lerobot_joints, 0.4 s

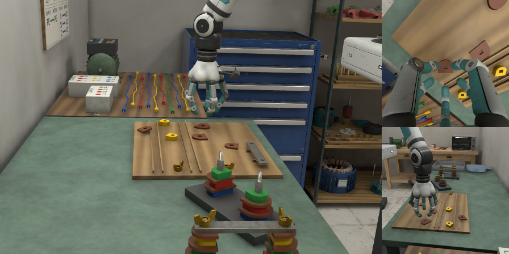R joints 33 45 103 0 32 -32, 497 -287 73, -1 0 -100, 100 -2 -1, 52, tips 0 -34 147, 32 -11 147, 20 28 147, -20 27 147, -33 -11 146. Torso joints 763. Base. Camera 671 1071 451, -9 -95 -31, -100 9 4
{"j1.pos": 33.3, "j2.pos": 45.3, "j3.pos": 103.2, "j4.pos": -0.4, "j5.pos": 31.7, "j6.pos": -31.7, "grip.pos": 33, "thumb_x.pos": 0.0, "thumb_y.pos": -33.8, "thumb_z.pos": 147.0, "index_x.pos": 31.8, "index_y.pos": -10.7, "index_z.pos": 146.7, "middle_x.pos": 19.8, "middle_y.pos": 27.7, "middle_z.pos": 146.8, "ring_x.pos": -19.7, "ring_y.pos": 27.1, "ring_z.pos": 146.9, "little_x.pos": -32.5, "little_y.pos": -10.7, "little_z.pos": 146.4, "t1.pos": 762.6, "forward.pos": 0.0, "left.pos": 0.0, "turn_left.pos": 0.0}

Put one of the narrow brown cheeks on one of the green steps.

{"j1.pos": 33.2, "j2.pos": 46.4, "j3.pos": 102.9, "j4.pos": -0.4, "j5.pos": 31.0, "j6.pos": -31.6, "grip.pos": 33, "thumb_x.pos": 0.0, "thumb_y.pos": -33.8, "thumb_z.pos": 147.0, "index_x.pos": 32.2, "index_y.pos": -10.9, "index_z.pos": 146.8, "middle_x.pos": 19.6, "middle_y.pos": 27.5, "middle_z.pos": 146.9, "ring_x.pos": -20.2, "ring_y.pos": 28.2, "ring_z.pos": 146.9, "little_x.pos": -32.9, "little_y.pos": -11.0, "little_z.pos": 147.0, "t1.pos": 762.6, "forward.pos": 0.0, "left.pos": 0.0, "turn_left.pos": 0.0}
